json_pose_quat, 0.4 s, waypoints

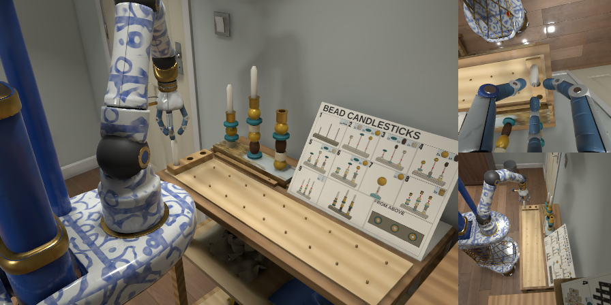R 369 281 156, 0 0 -100, 64 77 0, 33, tips 0 -25 146, 21 12 146, -21 12 147. Base. Camera -252 -702 688, 58 66 -47, 74 -67 -4
{"arm": {"position": [0.369, 0.281, 0.156], "rotation": [0.001, -0.341, -0.940, 0.002], "gripper": 0.033, "thumb": [0.000, -0.025, 0.146], "index": [0.021, 0.012, 0.146], "middle": [-0.021, 0.012, 0.147]}, "base": [0.000, 0.000, 0.000]}

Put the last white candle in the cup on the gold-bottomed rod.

{"arm": {"position": [0.369, 0.280, 0.122], "gripper": 0.032, "middle": [-0.021, 0.012, 0.146]}}
